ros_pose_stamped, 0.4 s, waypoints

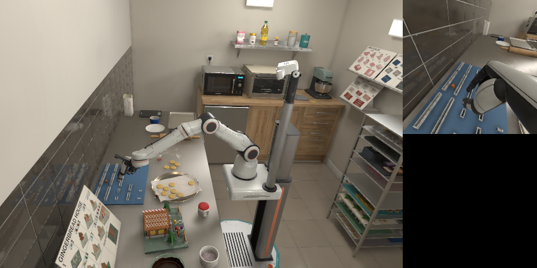R 849 33 94, 48 1 -88, 2 -100 0, 8, tips 21 46 176, 23 87 178, 8 62 105, -14 57 94, -30 55 84. Base. Camera 558 1387 1100, -12 -88 -46, -99 11 6
pose: {position: {x: 0.8491, y: 0.0329, z: 0.0939}, orientation: {x: -0.969, y: -0.012, z: -0.248, w: 0.004}}
gripper: {position: 0.0076}
thumb: {thumb_x: 0.0213, thumb_y: 0.0457, thumb_z: 0.1764}
index: {index_x: 0.0230, index_y: 0.0873, index_z: 0.1784}
middle: {middle_x: 0.0079, middle_y: 0.0621, middle_z: 0.1052}
ring: {ring_x: -0.0139, ring_y: 0.0570, ring_z: 0.0939}
little: {little_x: -0.0304, little_y: 0.0554, little_z: 0.0844}
base: {forward: 0.0000, left: 0.0000, turn_left: 0.000}

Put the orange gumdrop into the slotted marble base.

pose: {position: {x: 0.9079, y: -0.0196, z: 0.0762}, orientation: {x: -0.962, y: 0.009, z: -0.272, w: 0.000}}
thumb: {thumb_x: 0.0211, thumb_y: 0.0456, thumb_z: 0.1768}
index: {index_x: 0.0241, index_y: 0.0872, index_z: 0.1784}
middle: {middle_x: 0.0066, middle_y: 0.0621, middle_z: 0.1052}
ring: {ring_x: -0.0139, ring_y: 0.0569, ring_z: 0.0932}
little: {little_x: -0.0301, little_y: 0.0554, little_z: 0.0841}
base: {forward: 0.0000, left: 0.0002, turn_left: 0.000}
